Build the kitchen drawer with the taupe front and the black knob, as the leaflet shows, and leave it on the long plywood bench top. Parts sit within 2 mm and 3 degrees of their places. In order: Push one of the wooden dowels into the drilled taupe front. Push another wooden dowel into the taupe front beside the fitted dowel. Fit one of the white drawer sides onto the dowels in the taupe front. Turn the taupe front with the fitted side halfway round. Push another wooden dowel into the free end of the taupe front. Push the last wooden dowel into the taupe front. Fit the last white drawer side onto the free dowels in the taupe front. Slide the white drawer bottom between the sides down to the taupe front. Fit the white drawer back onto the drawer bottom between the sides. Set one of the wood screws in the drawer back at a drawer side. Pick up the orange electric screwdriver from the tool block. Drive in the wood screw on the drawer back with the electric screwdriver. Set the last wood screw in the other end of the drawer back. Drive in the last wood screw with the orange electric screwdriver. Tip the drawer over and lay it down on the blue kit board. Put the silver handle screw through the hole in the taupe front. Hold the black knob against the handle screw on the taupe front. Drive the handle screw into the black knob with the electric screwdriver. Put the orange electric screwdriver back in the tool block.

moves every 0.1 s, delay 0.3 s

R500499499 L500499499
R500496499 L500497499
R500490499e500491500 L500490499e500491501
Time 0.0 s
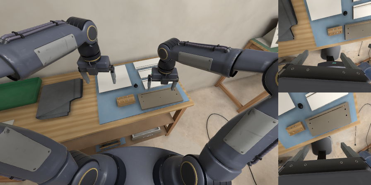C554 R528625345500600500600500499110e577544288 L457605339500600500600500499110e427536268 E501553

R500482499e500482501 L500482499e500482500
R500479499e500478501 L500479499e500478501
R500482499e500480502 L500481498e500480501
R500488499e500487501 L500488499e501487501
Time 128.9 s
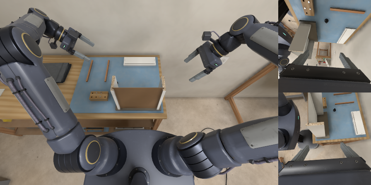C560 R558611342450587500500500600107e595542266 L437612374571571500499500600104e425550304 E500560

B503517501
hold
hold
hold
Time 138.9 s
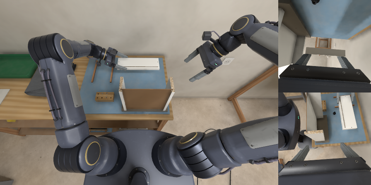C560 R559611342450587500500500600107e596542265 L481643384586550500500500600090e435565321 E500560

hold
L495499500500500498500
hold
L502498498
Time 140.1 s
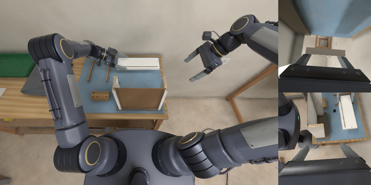C560 R558611342450587500500500600107e595542265 L480642383587550500500500600090e433565321 E500560

L500474497509503482500
L500477496509502482500
L499481495509502482500
L498487494509501482500
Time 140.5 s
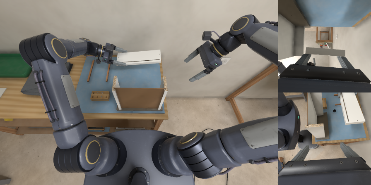C560 R558611342450587500500500600107e595542265 L481631383594535500503491600090e428565319 E500560

L498492494509501482500
L497497494509500482500
L497500494509500482500
L497502493509499482500
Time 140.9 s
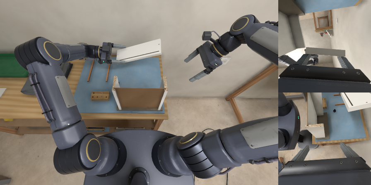C560 R558611342450587500500500600107e595542266 L480623381600509500502477597090e422569319 E500560

L497502494511498483500
L498501496520495490500e496516506
L499500498531492496500
L500499499540490499500
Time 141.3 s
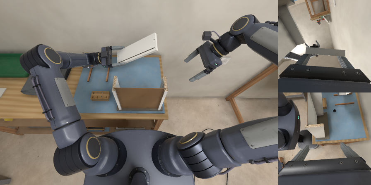C560 R558611342450587500500500600107e595542265 L479623379599483500494464593090e416579323 E500560

R497500500500500499500 L500499499546488499500
R481501509500500493500 L500498499549487499500
R464502518500500487500 L500499499548486499500
R455503523500500483500 L499499500548487499500e496503499
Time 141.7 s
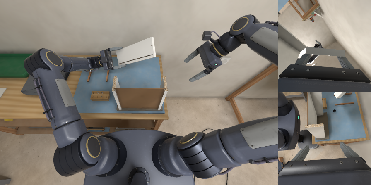C560 R558611342450587500500500600107e595542266 L479624379597474500482430569090e414583324 E500560

R454503524500500483500 L499499499548487499500
R455502523501500484500 L500498499548487499500
R454502523501500483500 L500498498549487498500
R454502523501501483500 L500498498549488498500
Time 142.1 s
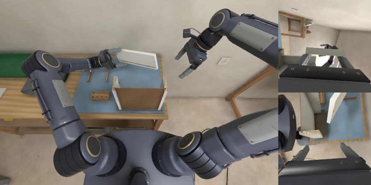C560 R546612349465594499499500600107e594545277 L479624379597475500475403501090e412584323 E500560

R454502524500501483500 L500499499548487499500e496505499
R455501523500500483500 L500499499548487499500
R454501523501500483500 L500498498548488499500
R456501523501500484500 L500498498540490499500
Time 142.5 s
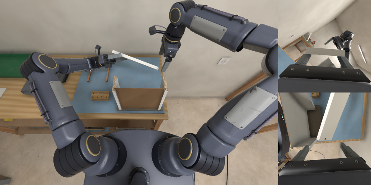C560 R527614359489599500500500600107e583549298 L479624378597474500481428433090e409586322 E500560

R460503523501500485500 L500499499529492499500
R475511522500499490500 L501498499516496499500
R491517520
R501513513501500500500 L502498498501500499500
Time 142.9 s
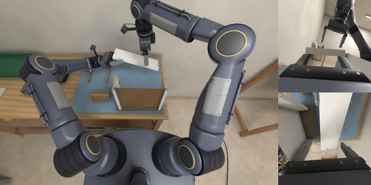C560 R508614369514599500501500600107e557556316 L479623378597475500496485401090e407587320 E500560

R502504504
hold
hold
hold
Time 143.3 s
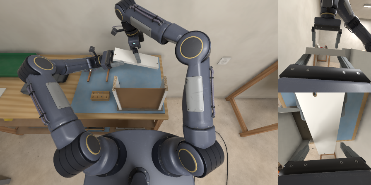C561 R501620378523597500500500600107e543565322 L479623378597474500500500400090e406588320 E500560

hold
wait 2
R502499498 L502498499
L503498499
hold
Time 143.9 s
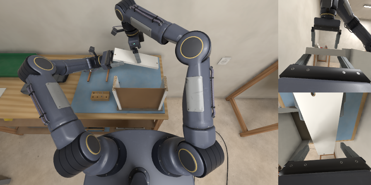C560 R501620378523597500500500600107e543565322 L479623378597474500500500400090e406588320 E500560

hold
R501499499
hold
R500504499
R498514499499500500500
R497521499
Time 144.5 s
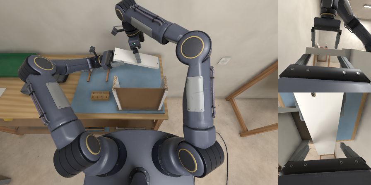C560 R501620378523597500500500600107e543564322 L479623378597474500500500400090e406588320 E500560

R496522499499500500500
R496517499
R497514499
R499509498
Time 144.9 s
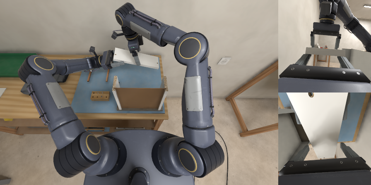C560 R500626378523597499500501600107e542566323 L479623378597474500500500400090e406588320 E500560

Re502505504
R501500499
hold
R501499499500500501460
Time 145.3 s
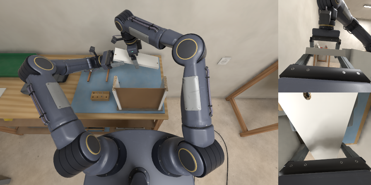C560 R498631378523597499500501600107e542569324 L479623378597474500500500400090e406588320 E500560

R501498499500500501460
R501499499500500500460
hold
hold
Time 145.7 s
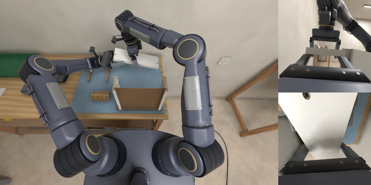C560 R498632378522597499500501600107e542569325 L479623378597474500500500400090e406588320 E500560

R501499498500500500460
R501499498500500500490
R501499499500500500490
R501499499500500500490
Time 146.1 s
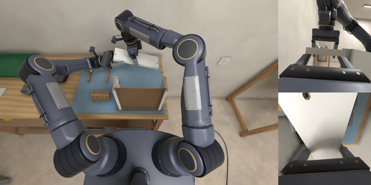C560 R498632378523597499500501600090e542570325 L479623378597474500500500400090e406588320 E500560

hold
hold
L501499498501500500500
hold
hold
hold
L501499499500500500518
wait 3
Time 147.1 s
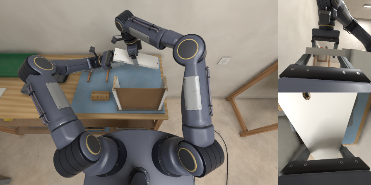C560 R498632378522597499500501600090e542569325 L479623378597474500500500400090e406588320 E500560

hold
hold
R501488498 L494502499
R501470499 L480508499
R500456499 L469513498
